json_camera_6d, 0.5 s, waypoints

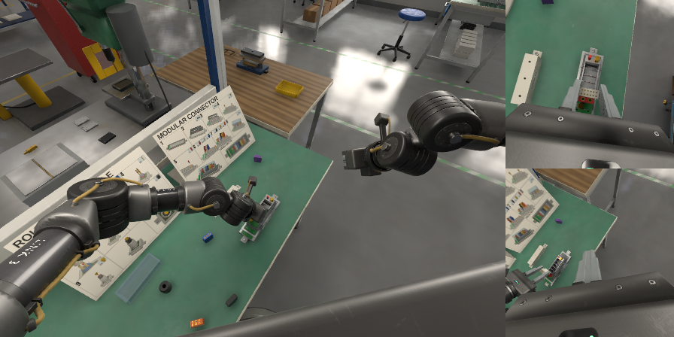R 272 -27 638, -11 1 99, 98 -14 11, 0. L 19 137 799, 32 15 94, 82 45 -35, 33. Base. Head -11 52. Camera 828, 0 -62 -79
{"right": {"position": [0.272, -0.027, 0.638], "rotation": [-0.136, -0.991, -0.010, 0.984, -0.136, 0.111], "gripper": 0.000}, "left": {"position": [0.019, 0.137, 0.799], "rotation": [0.469, -0.883, -0.023, 0.823, 0.447, -0.350], "gripper": 0.033}, "base": [0.000, 0.000, 0.000], "head": [-0.191, 0.907]}

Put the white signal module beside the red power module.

{"right": {"position": [0.272, -0.027, 0.638], "rotation": [-0.136, -0.991, -0.009, 0.984, -0.136, 0.111], "gripper": 0.000}, "left": {"position": [0.022, 0.138, 0.801], "rotation": [0.470, -0.883, -0.024, 0.823, 0.448, -0.350], "gripper": 0.023}, "base": [0.000, 0.000, 0.000], "head": [-0.191, 0.907]}
